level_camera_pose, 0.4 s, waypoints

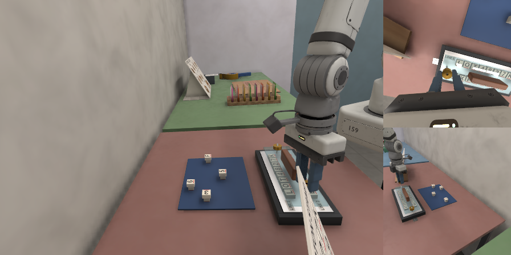R 221 305 403, -1 100 0, -25 0 97, 24. Base. Camera 397, -3 37 93, 100 9 0
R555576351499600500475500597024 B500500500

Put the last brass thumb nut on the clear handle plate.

R555577351499600500474500597000
